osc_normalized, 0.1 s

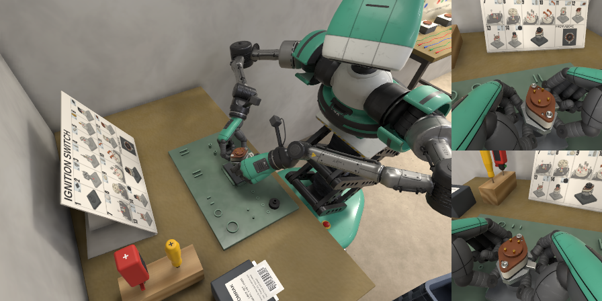R 531 -40 63, -3 61 -79, 100 -2 -6, 1, tips 17 35 106, 18 59 108, 6 44 74, -10 40 66, -21 39 59. L 532 -10 62, -6 -62 -79, -100 2 6, 1, tips 18 -35 105, 18 -59 108, 6 -44 74, -10 -40 66, -21 -39 59. Base. Camera 853 442 745, -33 -58 -74, -87 49 0

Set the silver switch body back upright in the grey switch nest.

[-0.001, 0.002, -0.012, 0.000, 0.000, 0.000, 0.99, 0.000, 0.000, 0.000, 0.000, 0.000, 0.000, 0.000, 0.000, 0.000, 0.000, 0.000, 0.000, 0.000, 0.000, 0.000, 0.001, 0.002, -0.011, 0.000, 0.000, 0.000, 1.00, 0.000, 0.000, 0.000, 0.000, 0.000, 0.000, 0.000, 0.000, 0.000, 0.000, 0.000, 0.000, 0.000, 0.000, 0.000, 0.000, 0.000, 0.000]
